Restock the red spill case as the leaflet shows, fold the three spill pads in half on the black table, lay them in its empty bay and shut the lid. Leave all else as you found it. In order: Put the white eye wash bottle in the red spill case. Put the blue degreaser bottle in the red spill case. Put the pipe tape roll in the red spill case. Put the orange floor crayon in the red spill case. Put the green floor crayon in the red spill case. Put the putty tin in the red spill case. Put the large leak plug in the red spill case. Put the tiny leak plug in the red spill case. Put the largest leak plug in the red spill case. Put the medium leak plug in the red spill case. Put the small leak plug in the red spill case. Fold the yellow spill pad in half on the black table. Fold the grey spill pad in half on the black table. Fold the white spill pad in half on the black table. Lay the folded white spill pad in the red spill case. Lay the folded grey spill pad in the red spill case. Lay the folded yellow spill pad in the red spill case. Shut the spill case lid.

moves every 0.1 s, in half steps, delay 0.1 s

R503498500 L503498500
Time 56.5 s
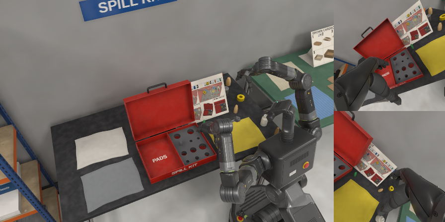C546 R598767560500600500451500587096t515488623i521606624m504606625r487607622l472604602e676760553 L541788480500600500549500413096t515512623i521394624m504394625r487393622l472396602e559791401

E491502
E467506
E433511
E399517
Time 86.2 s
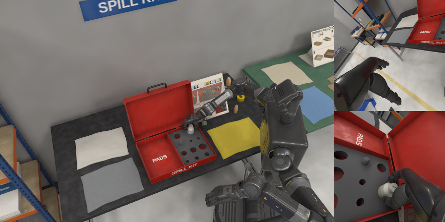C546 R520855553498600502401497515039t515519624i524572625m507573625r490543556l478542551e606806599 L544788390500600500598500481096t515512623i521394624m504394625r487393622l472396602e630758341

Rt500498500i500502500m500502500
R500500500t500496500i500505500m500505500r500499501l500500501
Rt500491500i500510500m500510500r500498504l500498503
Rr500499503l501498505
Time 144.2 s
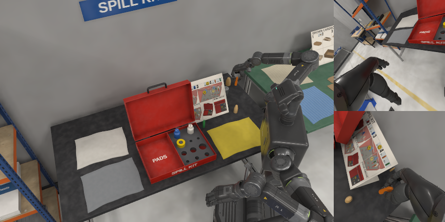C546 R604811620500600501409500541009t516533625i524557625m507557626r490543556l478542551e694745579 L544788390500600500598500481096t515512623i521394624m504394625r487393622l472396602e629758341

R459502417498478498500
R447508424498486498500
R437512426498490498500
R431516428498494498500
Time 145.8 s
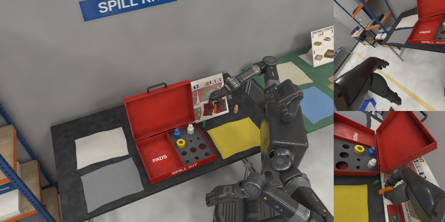C546 R557823565504600498403505522009t516533625i524557625m507557626r490543556l478542551e642779611 L544788390500600500598500481096t515512623i521394624m504394625r487393622l472396602e630758341

R433520430t499512496i499497498m499491495
R433520428
R433520428e379574460
R435520430e390556456
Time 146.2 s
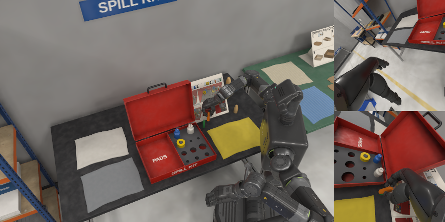C546 R546827553504600498403505522009t516533625i523557625m506557625r490543556l478542551e618799606 L544788390500600500598500481096t515512623i521394624m504394625r487393622l472396602e630758341

R438524432
R442534442
R450546452
R463554467
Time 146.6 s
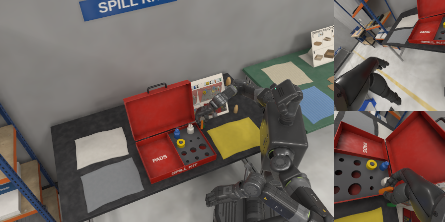C546 R534834540505600498403505522009t516533624i523558625m506557625r490543556l478542551e603808597 L544788390500600500598500481096t515512623i521394624m504394625r487393622l472396602e630758341

R475554481
R486546493
R492536496
R496520500
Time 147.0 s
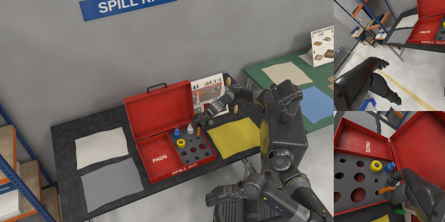C546 R532842538504600498403505522009t516533624i523558625m506557625r490543556l478542551e601812594 L544788390500600500598500481096t515512623i521394624m504394625r487393622l472396602e630758341

hold
hold
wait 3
R500500504
hold
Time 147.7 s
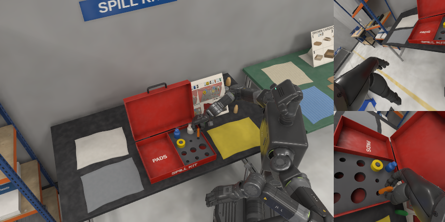C546 R532843538504600498403505522009t515533624i524558625m506556625r490543556l478542551e602813594 L544788390500600500598500481096t515512623i521394624m504394625r487393622l472396602e630758341

hold
R500500502
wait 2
R498502502502500500500
R500504502
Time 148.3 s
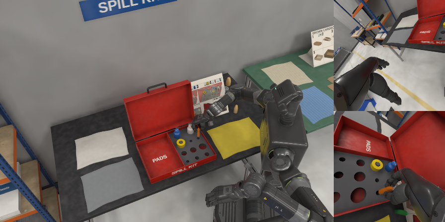C546 R532843538504600498403505522009t515533624i524558625m506556625r490543556l478542551e602813594 L544788390500600500598500481096t515512623i521394624m504394625r487393622l472396602e630758341

R500508500502500502500
R500508500502500502500
R500510502504500502500t499512497i500497500
R500508502
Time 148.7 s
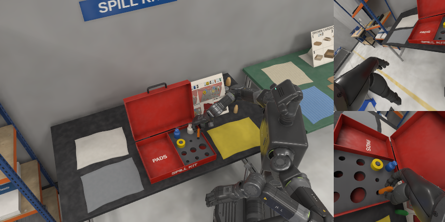C546 R532845538503600500402503522009t515533624i524558625m506556625r490543556l478542551e602814594 L544788390500600500598500481096t515512623i521394624m504394625r487393622l472396602e630758341

R500510502504500502500
R500510502
R502510500502500502500
R500510502502500502500
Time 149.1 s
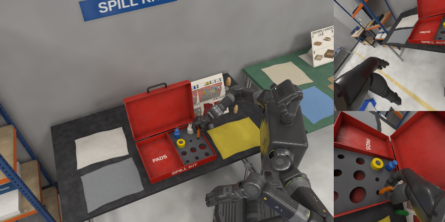C546 R532847538502600502402502522009t515533625i524558625m506556625r490543556l478542551e603814593 L544788390500600500598500481096t515512623i521394624m504394625r487393622l472396602e630758341

R500510502
R500510502502500500500
R500510502
R498512502
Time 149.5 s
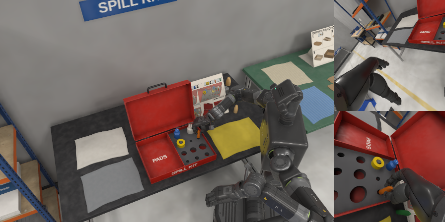C546 R532849538502600504402501522009t515533625i524558625m506556625r490543556l478542551e603815593 L544788390500600500598500481096t515512623i521394624m504394625r487393622l472396602e630758341

R498512500
R500512500
R500512502
R500514502
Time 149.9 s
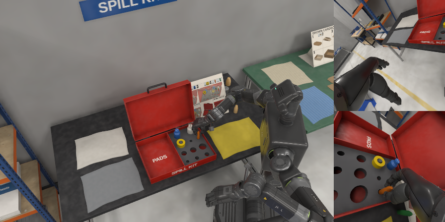C546 R532851538502600504402501522009t515533625i524558625m506556625r490543556l478542551e604816593 L544788390500600500598500481096t515512623i521394624m504394625r487393622l472396602e630758341

R498512502
R498512502
R498512502
R500512502
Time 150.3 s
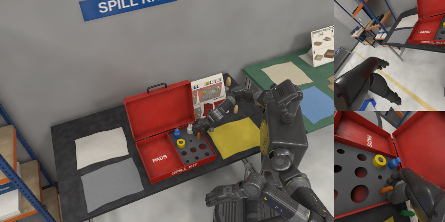C546 R532854538502600504402501522009t515533625i524558625m506556625r490543556l478542551e605817593 L544788390500600500598500481096t515512623i521394624m504394625r487393622l472396602e630758341

R500512502
R500512502
R500512502
R500512502
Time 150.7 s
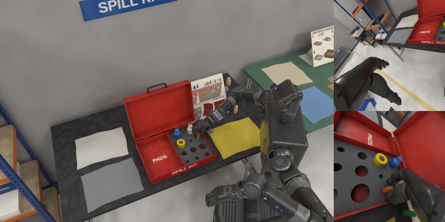C546 R532856538502600504402501522009t515533625i524558625m506556625r490543556l478542551e605818592 L544788390500600500598500481096t515512623i521394624m504394625r487393622l472396602e630758341

R498510502
hold
R500500502
hold
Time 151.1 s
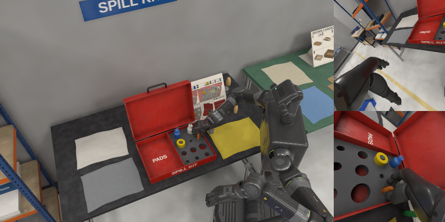C546 R532857538502600504402501522009t515533625i524558625m506556625r490543556l478542551e606818592 L544788390500600500598500481096t515512623i521394624m504394625r487393622l472396602e630758341

hold
R498500502
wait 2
Rt500508498m500495498
Rt500502500i500499500m500499500
Rt500499500i500501500m500501500
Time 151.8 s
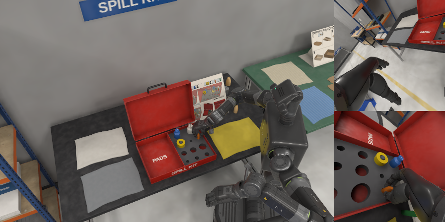C546 R532856538502600504402501522011t515532625i524558626m506557625r490543556l478542551e606818592 L544788390500600500598500481096t515512623i521394624m504394625r487393622l472396602e630758341

Rt500499500i500502500m500501500
Rt500498500i500503500m500502500
Rt500498500i500503500m500503500
Rt500494500i500507500m500508500r500499502l500499501
Rt500492499i500510500m500511500r500500504l501497503
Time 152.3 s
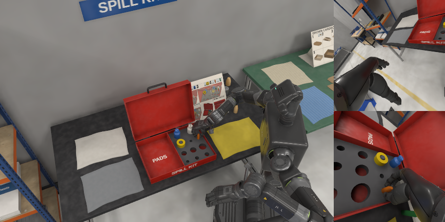C546 R532857538502600504402501522018t515529625i524562626m506561625r490543556l478541551e606818592 L544788390500600500598500481096t515512623i521394624m504394625r487393622l472396602e630758341

Rt500494499r500499504l501498505
Rr500498506
Ri499501500m500502500r500498505
Rr500499504l500500502
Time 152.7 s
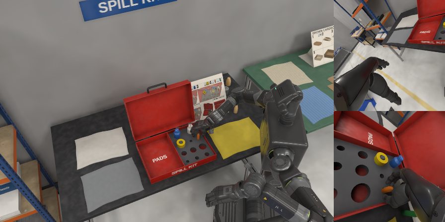C546 R532857538502600504402501522032t515523624i524570626m507570625r490541563l479539556e606818592 L544788390500600500598500481096t515512623i521394624m504394625r487393622l472396602e630758341

hold
Rr500500502l500500502
hold
Rl500500502
R500498502
R500492502
R498484502
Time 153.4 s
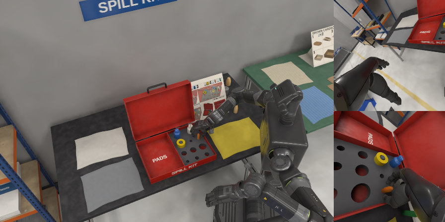C546 R532856538502600504402501522032t515523624i523570626m507570625r490540566l478539559e606818592 L544788390500600500598500481096t515512623i521394624m504394625r487393622l472396602e630758341

R498474502
R498466500
R500464502
R500464502
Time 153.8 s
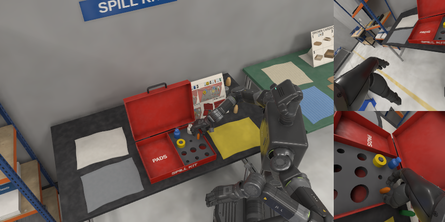C546 R532851538502600504402501522032t515523624i523570626m507570625r490540566l478539559e604816593 L544788390500600500598500481096t515512623i521394624m504394625r487393622l472396602e630758341

R498464502
R498466502
R498472502
R500480502
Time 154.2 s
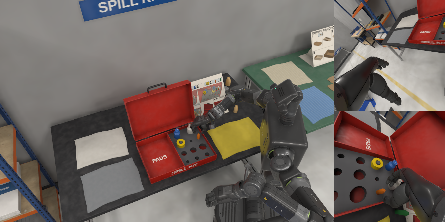C546 R532845538502600504402501522032t515523624i523570626m507570625r490540566l478539559e602814593 L544788390500600500598500481096t515512623i521394624m504394625r487393622l472396602e630758341

R500488502
hold
hold
hold
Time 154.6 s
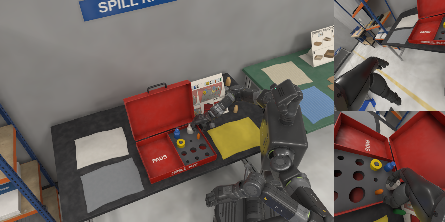C546 R532843538502600504402501522032t515523624i523570626m507570625r490540566l478539559e602814593 L544788390500600500598500481096t515512623i521394624m504394625r487393622l472396602e630758341

R502494506t500498500i500502500m500502500
R506486512
R511478522
R515476529500502500500
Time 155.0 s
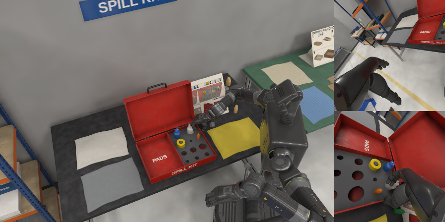C546 R534840541502600504402501522036t515521624i523572626m507572625r490540566l478539559e603813595 L544788390500600500598500481096t515512623i521394624m504394625r487393622l472396602e630758341

R517478539500510500500
R522484547498518502500
R522494555498526502500
R520502557498530502500
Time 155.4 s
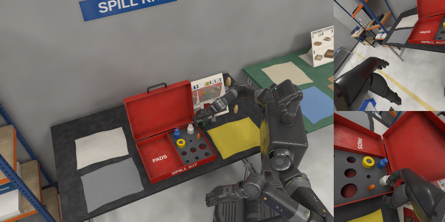C546 R537837548501600503405500532036t515521624i523572626m507572625r490540566l478539559e609810599 L544788390500600500598500481096t515512623i521394624m504394625r487393622l472396602e630758341

R518508559498534500500e535484519
R518508559498534500500
R518508559498532500500
R518508557498532502500
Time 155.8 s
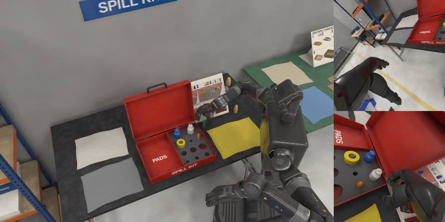C546 R541839559501600501414500552036t515521624i523572626m507572625r490540566l478539559e616807602 L544788390500600500598500481096t515512623i521394624m504394625r487393622l472396602e630758341

R516508549498528502500
R514506544498524500500
R509506534500518500500
R507502524500514500500
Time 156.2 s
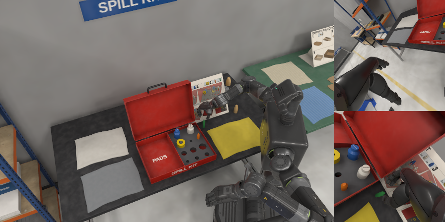C546 R544840568500600500425500566036t515521624i523572626m507572625r490540566l478539559e621805604 L544788390500600500598500481096t515512623i521394624m504394625r487393622l472396602e630758341

R502502512
R500500506
hold
hold
hold
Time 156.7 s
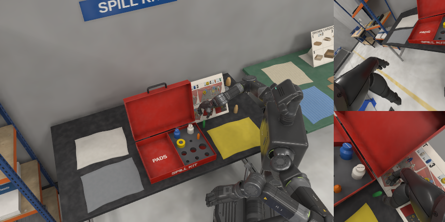C546 R544840569500600500426500567036t515521624i523572626m507572625r490540566l478539559e622804605 L544788390500600500598500481096t515512623i521394624m504394625r487393622l472396602e630758341

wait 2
R498500500
hold
R498500500
hold
R498500500
hold
R498502500t500502500i500498500m500499500l501500500
R498508502t501507499i500496499m500497499r500500499l501500499
R498514502t500502500i500499500m500499500r500499500l501500500
R500520502t500505499i500497499m500497499r500500499l500500499
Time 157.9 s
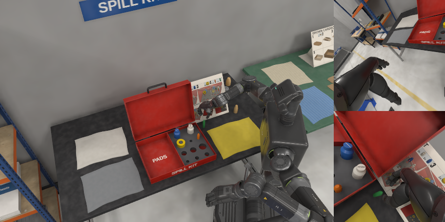C546 R544842569500600500426500567029t515525624i523569625m507570625r490540565l479539559e622805604 L544788390500600500598500481096t515512623i521394624m504394625r487393622l472396602e630758341

R500526502t500498500i500501500m500500501r500500501l500500501
R500532502
R498536502t500497501
R498538502
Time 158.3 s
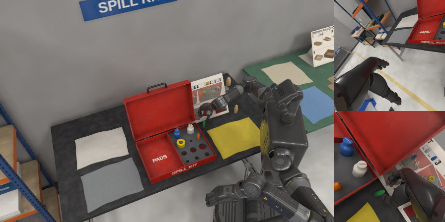C546 R544847570500600500426500567031t515524624i523570625m507570626r490540566l479539560e623807604 L544788390500600500598500481096t515512623i521394624m504394625r487393622l472396602e630758341

R500538500
R500538500
R498534502
R498530502
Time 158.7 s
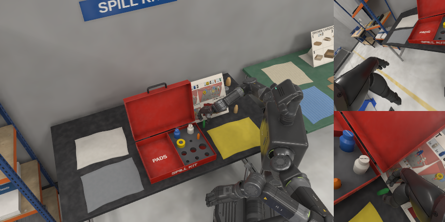C546 R544855570500600500426500567032t515523624i523570625m507570626r490540566l479539560e624809603 L544788390500600500598500481096t515512623i521394624m504394625r487393622l472396602e630758341

R498524500
R498518500
R498512500
hold
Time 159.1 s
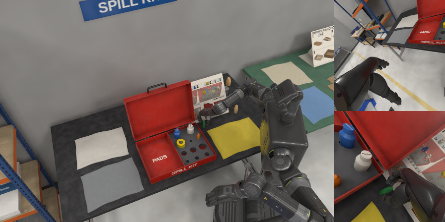C546 R544858569500600500426500567032t515523624i523570625m507570626r490540566l479539560e625810603 L544788390500600500598500481096t515512623i521394624m504394625r487393622l472396602e630758341

hold
hold
R498498502500502498500t500504500i500499501m500496500
R500498504t500506500i500496501m500494500
Ri500496500m500494499
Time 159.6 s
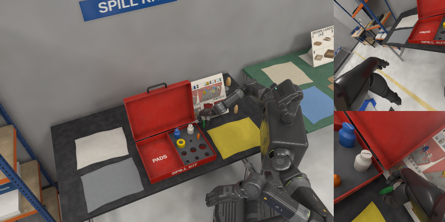C546 R545859569500600500427500568027t515526625i523569626m507567626r490540566l479539560e625811602 L544788390500600500598500481096t515512623i521394624m504394625r487393622l472396602e630758341

Rt500505500i500493500m500494500
Rt500504500i500493500m500494500
Rt500504500i500494500m500495500
Rt500504500i500493500m500494500
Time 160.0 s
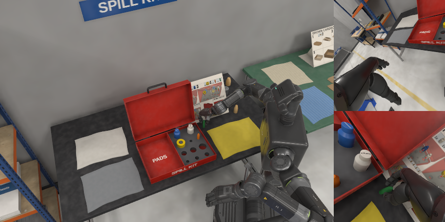C546 R545858570500600500427500568014t515532625i523560626m507560626r490540566l479539560e625810603 L544788390500600500598500481096t515512623i521394624m504394625r487393622l472396602e630758341

Rt500505500i500493500m500494500
Rt499500500i500493500m500499500
Rt500504499i500498499m500498499
Rt500509497i499497498m499496497r500500498l500500499
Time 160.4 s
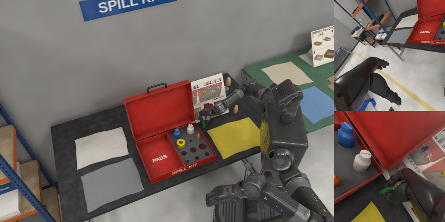C546 R545858570500600500427500568011t515531625i524557626m507558626r490540566l479539560e625810603 L544788390500600500598500481096t515512623i521394624m504394625r487393622l472396602e630758341

Rt502514496i499497498m499495497r500500497l501500497
Rt501510497
Rm500496498r500500497
Rr500500497l500500497
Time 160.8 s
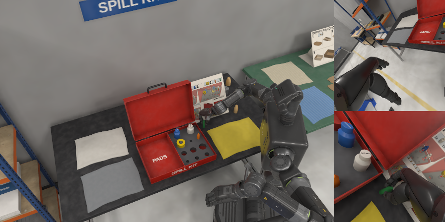C546 R545858570501600500427500568010t515533624i524557626m506557625r490540563l479539557e625810603 L544788390500600500598500481096t515512623i521394624m504394625r487393622l472396602e630758341

hold
Rr500500497
R498494500r500500497l501501498
R498486500
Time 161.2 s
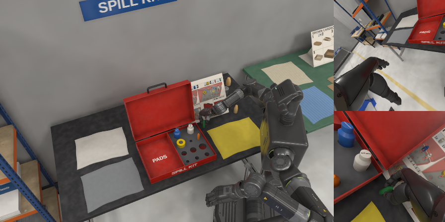C546 R545858570500600500427500568010t515533624i524557626m506558625r490540559l479540554e625810603 L544788390500600500598500481096t515512623i521394624m504394625r487393622l472396602e630758341

R498472500
R498460502r500501498l500501499e492482508
R498448502e490476510
R498436502
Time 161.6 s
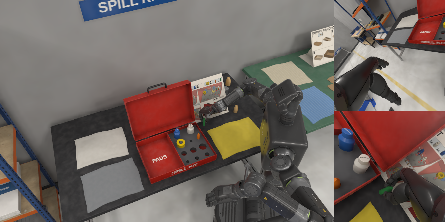C546 R545851570500600500427500568010t515533624i524557626m506558625r491541558l479541552e623808604 L544788390500600500598500481096t515512623i521394624m504394625r487393622l472396602e630758341

R498428500i499495498r499501499l499501499
R498426500
R494432494500498500500
R487442484500496500500
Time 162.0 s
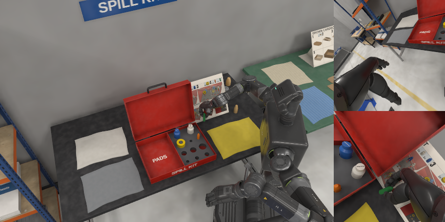C546 R544838569500600500427500568010t515533624i524557626m506558625r490542557l478542552e621804605 L544788390500600500598500481096t515512623i521394624m504394625r487393622l472396602e630758341

R479458471500492500500
R470472457500488500500
R464486447500486500500
R462492439500484500500
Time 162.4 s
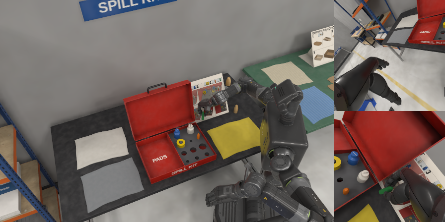C546 R540832562500600500422500563010t515533624i524557626m506558625r490542557l478542551e612806601 L544788390500600500598500481096t515512623i521394624m504394625r487393622l472396602e630758341

R460496437498484500500
R460496437498482500500
R460496437498482500500e443510468
R460494437500482502500e443506466
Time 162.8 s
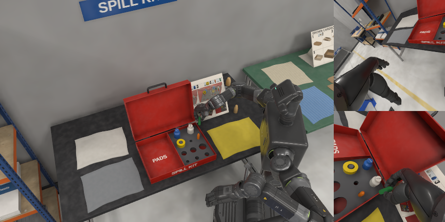C546 R532831548500600499415501552010t515533624i524557626m506558625r490542557l478542551e600810595 L544788390500600500598500481096t515512623i521394624m504394625r487393622l472396602e630758341

R460498439500484502500e447506466
R462504443500484502500
R464516451498486500500
R467532461
